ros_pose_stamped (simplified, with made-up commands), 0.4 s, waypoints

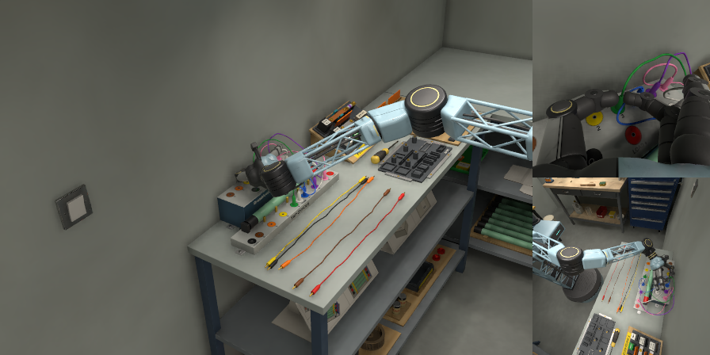R 1076 -37 121, 71 -60 -37, -59 -79 15, 5, tips 0 -16 157, 30 107 171, 0 12 159, -30 104 171. Base. Camera 141 1331 1099, 46 -71 -52, -86 -51 -7
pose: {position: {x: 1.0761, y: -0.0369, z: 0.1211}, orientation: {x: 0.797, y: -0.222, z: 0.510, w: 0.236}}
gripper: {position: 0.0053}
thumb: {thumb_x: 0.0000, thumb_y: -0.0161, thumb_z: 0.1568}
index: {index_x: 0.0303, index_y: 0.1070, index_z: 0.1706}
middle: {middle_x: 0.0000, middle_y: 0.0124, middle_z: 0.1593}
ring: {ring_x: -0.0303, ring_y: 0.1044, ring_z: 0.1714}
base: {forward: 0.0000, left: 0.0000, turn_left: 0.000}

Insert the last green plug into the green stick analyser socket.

pose: {position: {x: 1.0761, y: -0.0385, z: 0.1209}, orientation: {x: 0.797, y: -0.221, z: 0.511, w: 0.236}}
gripper: {position: 0.0206}
thumb: {thumb_x: 0.0000, thumb_y: -0.0233, thumb_z: 0.1580}
index: {index_x: 0.0303, index_y: 0.1316, index_z: 0.1500}
middle: {middle_x: 0.0000, middle_y: 0.0205, middle_z: 0.1603}
ring: {ring_x: -0.0303, ring_y: 0.1257, ring_z: 0.1569}
base: {forward: -0.0001, left: 0.0000, turn_left: 0.000}
